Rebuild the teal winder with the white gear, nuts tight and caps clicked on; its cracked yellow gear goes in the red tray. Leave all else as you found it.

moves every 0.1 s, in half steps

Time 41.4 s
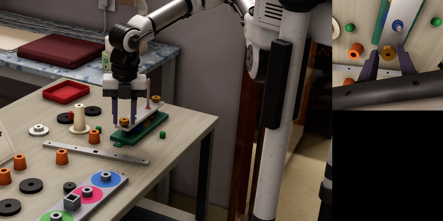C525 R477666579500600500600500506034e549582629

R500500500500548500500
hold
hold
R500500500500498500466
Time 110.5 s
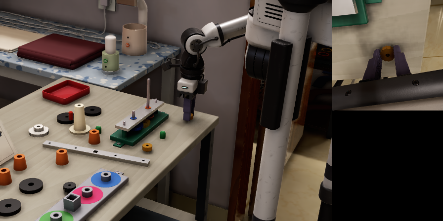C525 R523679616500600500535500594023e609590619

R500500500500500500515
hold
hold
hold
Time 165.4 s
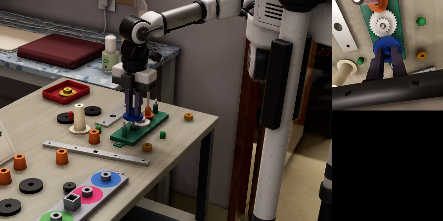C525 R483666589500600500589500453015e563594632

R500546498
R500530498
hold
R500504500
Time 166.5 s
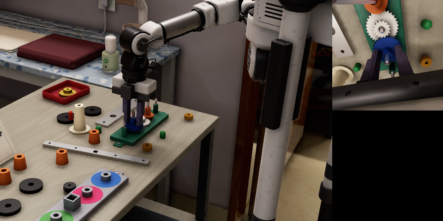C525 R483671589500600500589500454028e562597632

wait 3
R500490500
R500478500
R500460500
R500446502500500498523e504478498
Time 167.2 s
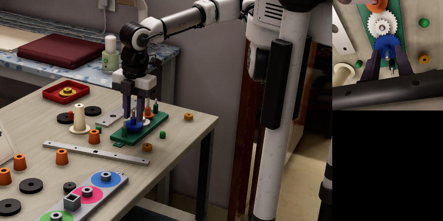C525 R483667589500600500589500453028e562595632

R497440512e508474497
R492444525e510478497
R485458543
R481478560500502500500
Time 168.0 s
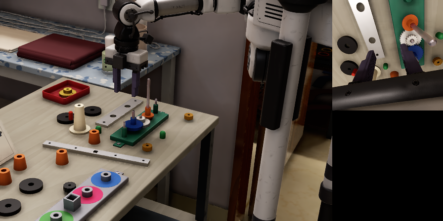C525 R477659610500600499588499453051e564593632

R477568566
R482564550
R488548529
R495532514
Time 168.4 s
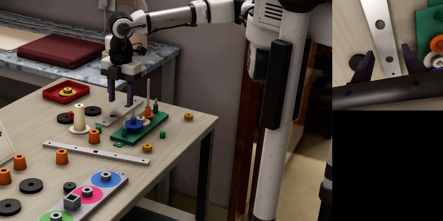C525 R473672621501600499588499453051e562600632

hold
R500504502
hold
R500500500
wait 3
R500500498
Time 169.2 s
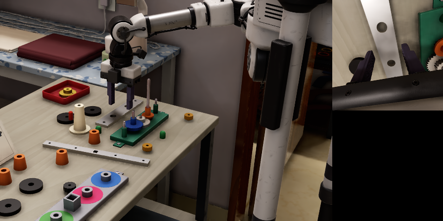C525 R473674622500600500588500453051e562601632

hold
hold
hold
R500504502
R498508502
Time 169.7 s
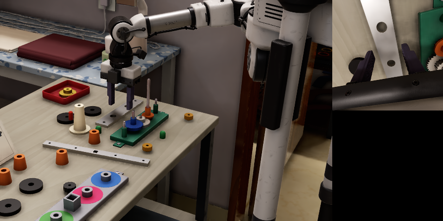C525 R473674622500600500588500453051e561601632

R498518502
R500526500
R500526500
R500518500
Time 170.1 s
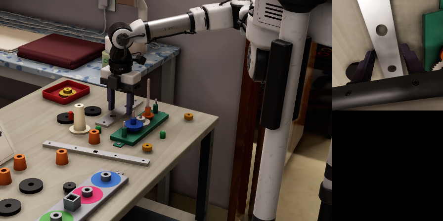C525 R473679622501600500588499453051e561603632

R500510500
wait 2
R500500500500500500460
R500500500500500500460
R500500500500500500460
hold
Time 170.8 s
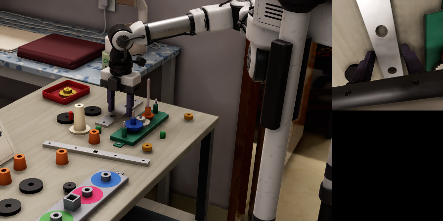C525 R473680622500600500588500453051e561604632

hold
R500500500500500500490
R500500500500500500490
R500500500500500500490
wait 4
R500488500
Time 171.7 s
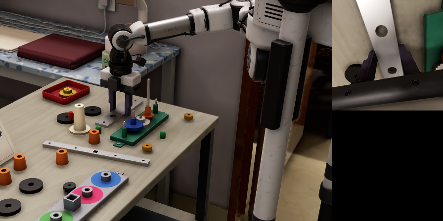C525 R473680622501600500588499453040e561604632

R500472500
R500448500e504482500
R500428500
R502414500
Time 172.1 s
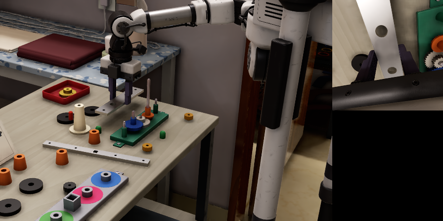C525 R473668622500600500588500453040e562600632

R502406498
R507402489
R516402477
R531410457
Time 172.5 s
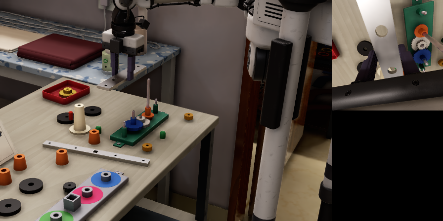C525 R475648618500600500588500453040e564589631

R541424441
R546446428
R548468426
R543496434500500500500e524496496
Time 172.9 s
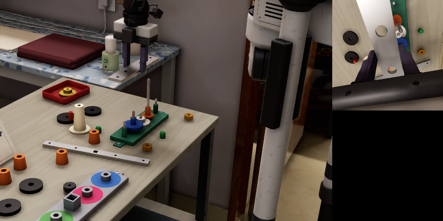C525 R484638604500600500588500453040e571581629

R532518449
R520530468
R509526485
R504516496
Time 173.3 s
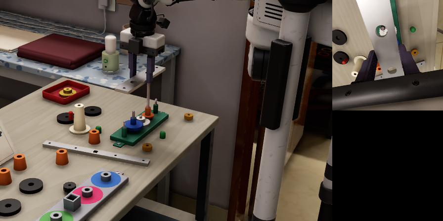C525 R488643598500600500588500453040e573583629

hold
R500500500
hold
R500502500
R500512500
R500528500
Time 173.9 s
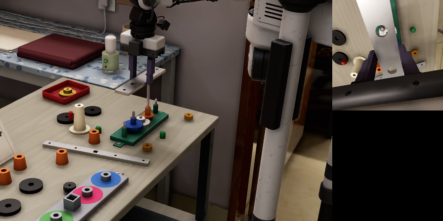C525 R488644598500600500588500453040e573584630

R500550500
R500568498
R500572498
R500566500
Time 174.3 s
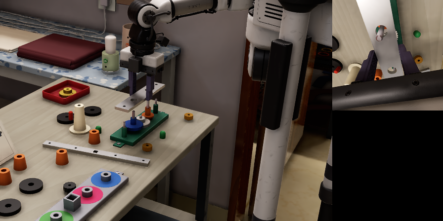C525 R488657598500600500588500453040e572590631

R500550500
R500534498
R500524498
R500520500
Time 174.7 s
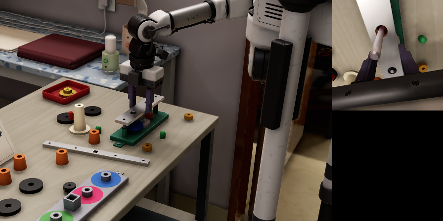C525 R488666598500600500588500453040e571593631

R500522500
R500518500
R500510500
hold
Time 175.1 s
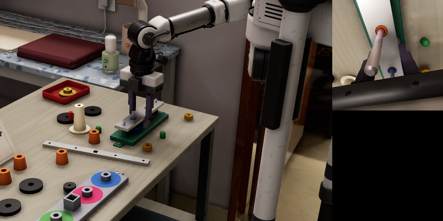C525 R488670598500600500588500453040e571595632

hold
R500502500500500500511
hold
hold
hold
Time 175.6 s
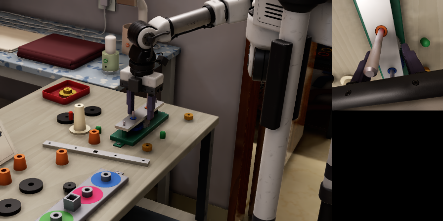C525 R488670598500600500588500453051e571595632

hold
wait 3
R500486500e502502500
R500470500
R502448500
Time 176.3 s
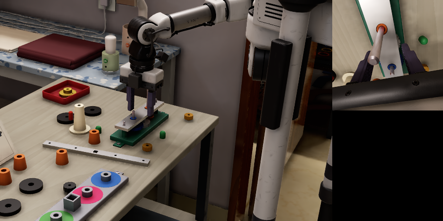C525 R488666598500600500588500453051e571595632

R502428502500500500486
R506410504500496500500
R515404509500488498500
R525410514500480498500
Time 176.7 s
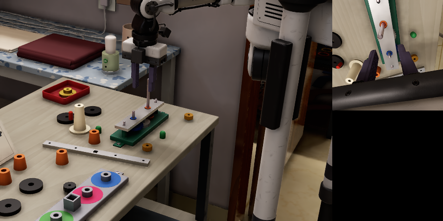C525 R490647599500600500591500458037e575586630

R533424517500474500500
R542446521500468500500
R546468522500464500500e551510490
R546486522500464498500e550520492
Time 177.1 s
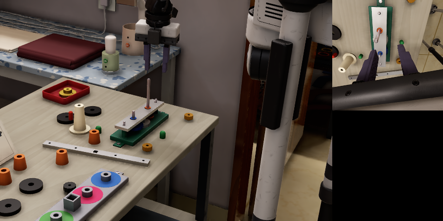C525 R499637603500600500598500480037e585583627

R544500523500464498500
R544514523500464500500
R546530522500466500500
R546554522500466500500
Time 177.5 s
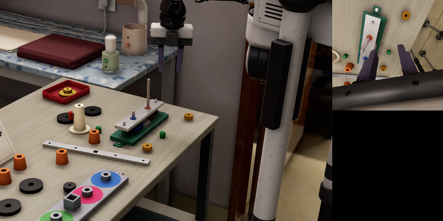C525 R508641608500600500600500506037e596590625

R544576523500464500500
R544592523500464500500
R544596523502464500500
R542592521502466500500
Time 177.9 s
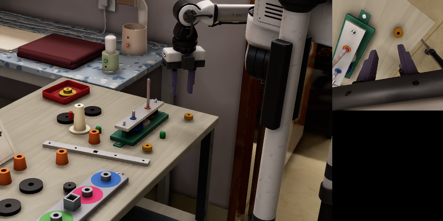C525 R518660613500600500595500531037e607601621

R537582517500470500500
R529562514500478500500e530538480
R519540509500478500500
R508518505502448500500
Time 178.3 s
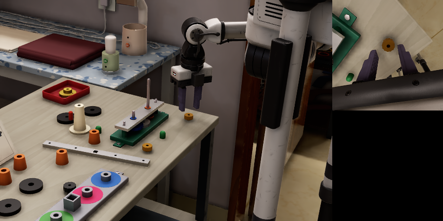C525 R523671615500600499589500546037e614609617

R502506502502410500500
R500500500502390500500
R500500500500384500500e498486502
R500498500500384500500
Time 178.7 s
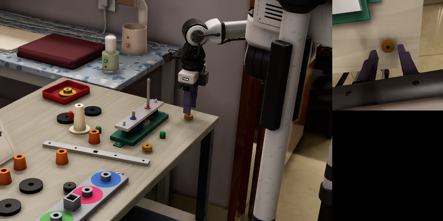C525 R524673615500600500527500596037e614606617

R498498500500384500500
R500498500502384500500
R500502498502384500500
R500502498500386500500
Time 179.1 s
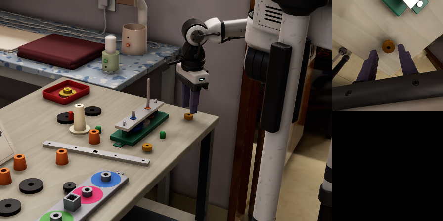C525 R523672615500600500456500590037e614603617

R500500500500386500500e500496500
R500500502502384500500
R500500500502392500500
R500500498500430498500
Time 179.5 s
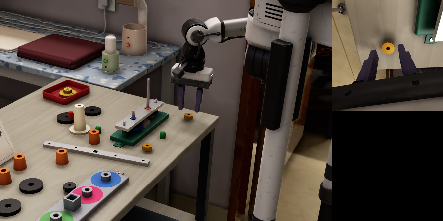C525 R523672615500600500405500530037e613601617

hold
R500500500500496500500
hold
hold
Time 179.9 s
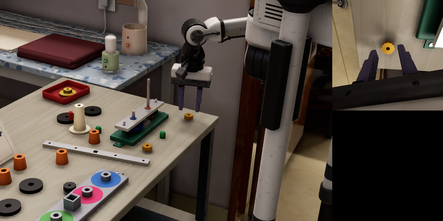C525 R523672615500600500402500518037e613601618

R500504502
R500510504
R500520502
R500526500
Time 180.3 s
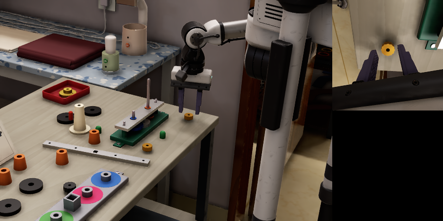C525 R523674615500600500402500518037e613602618

R500524500
R500520500
hold
R500504500
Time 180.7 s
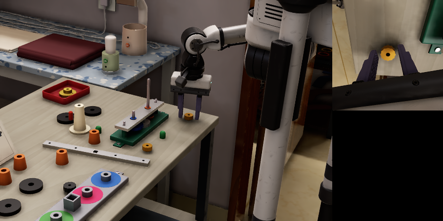C525 R523679615500600500402500519037e612604618

hold
R500500500500500500463
hold
hold
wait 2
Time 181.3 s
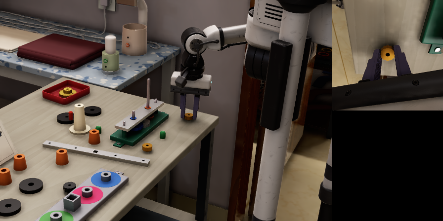C525 R523679615500600500402500519024e612604618

hold
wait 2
R500486500
R498468500500498500500e504492500
R496442500500492500500
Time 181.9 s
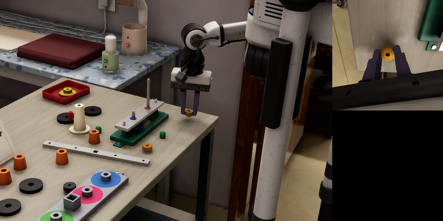C525 R523674615500600500402500517024e613603618

R492424503500484500500
R488424501500474500500
R484436501500466500500
R482460501500462500500
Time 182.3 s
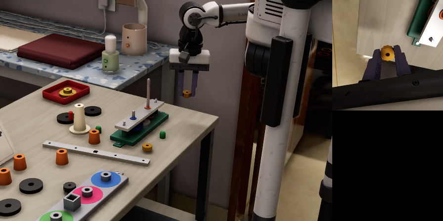C525 R520659616500600500400500497024e611595618

R480480502500462500500
R480494502500462500500
R480500502500462500500
R480500502500462500500
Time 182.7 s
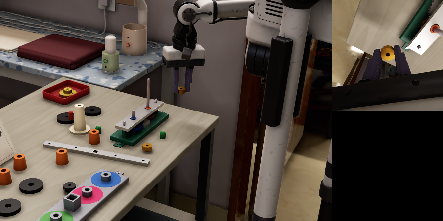C525 R516658616500600499405500470024e607594621

R480500502502462500500e479512512
R480500502502462500500e479508510
R478500502500462500500e477504510
R478498502500462500500e477502510
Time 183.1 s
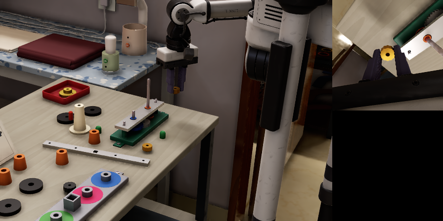C525 R512658616500600500415500448024e603596623

R480498502500462500500
R482502501500462500500
R480502502500462500500
R480500502500462500500
